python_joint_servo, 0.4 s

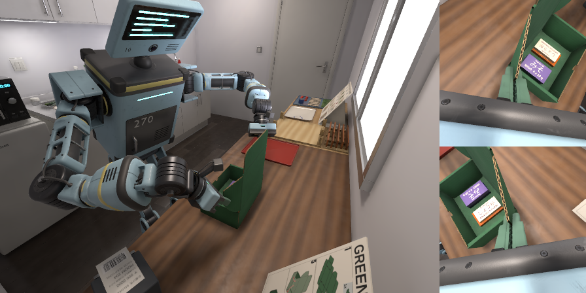R joints 85 35 -53 83 88 -68 -35, 620 -125 161, 23 66 -71, 94 -33 0, 2. L joints 114 57 -99 105 94 -36 -9, 572 193 162, 42 -57 -71, -80 -59 0, 2. Torso joints 432. Base. Camera 879 -470 586, -55 68 -49, 78 63 0
right.servo_j([1.480, 0.606, -0.918, 1.453, 1.536, -1.184, -0.614])
right.gripper.move(0.002)
left.servo_j([1.981, 1.003, -1.730, 1.839, 1.634, -0.636, -0.157])
left.gripper.move(0.002)
torso.move(0.432)
base.move(0.000, 0.000, 0.000)

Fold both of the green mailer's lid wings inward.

right.servo_j([1.360, 0.631, -0.856, 1.744, 1.141, -1.142, -0.044])
right.gripper.move(0.000)
left.servo_j([1.868, 0.983, -1.605, 2.042, 1.000, -0.820, 0.673])
left.gripper.move(0.000)
